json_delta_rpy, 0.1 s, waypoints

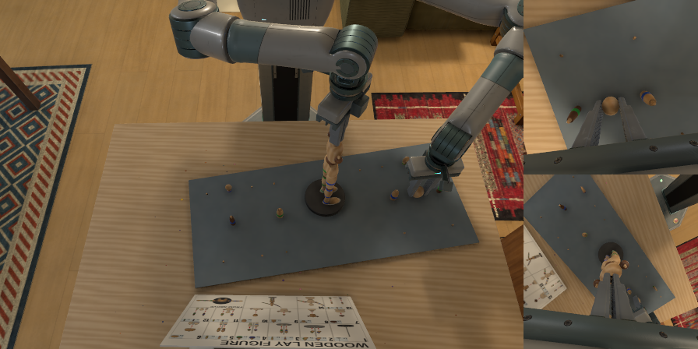R 620 120 335, 0 0 -100, -81 58 0, 4. L 608 390 38, 0 0 -100, 10 -100 0, 31. Base. Camera 1128 7 1089, -48 -6 -88, -3 100 -6

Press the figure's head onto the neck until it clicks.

{"right": {"position": {"x": -0.3, "y": 0.1, "z": 0.9}, "rotation": {"roll": -0.5, "pitch": 0.1, "yaw": 0.0}, "grip": 0.00}, "left": {"position": {"x": -0.4, "y": 0.5, "z": -1.1}, "rotation": {"roll": 0.0, "pitch": 0.1, "yaw": 0.1}, "grip": 0.16}, "base": {"forward": -0.2, "left": -0.5, "turn_left": 0.0}}
